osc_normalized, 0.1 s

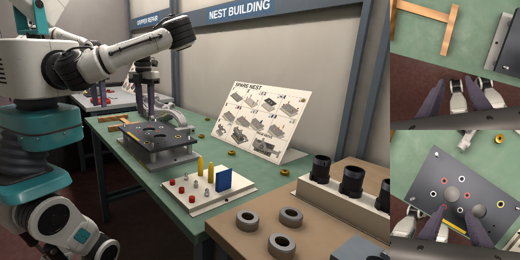R 369 -193 149, 0 0 -100, 0 -100 0, 50. L 369 107 149, 0 0 -100, 0 -100 0, 50. Base. Camera -378 -909 384, 81 51 -30, 53 -85 0

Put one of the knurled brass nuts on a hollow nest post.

[0.000, 0.000, 0.000, 0.000, 0.000, 0.000, 0.22, 0.000, 0.000, 0.000, 0.000, 0.000, 0.000, 0.22, 0.033, 0.000, -0.026]
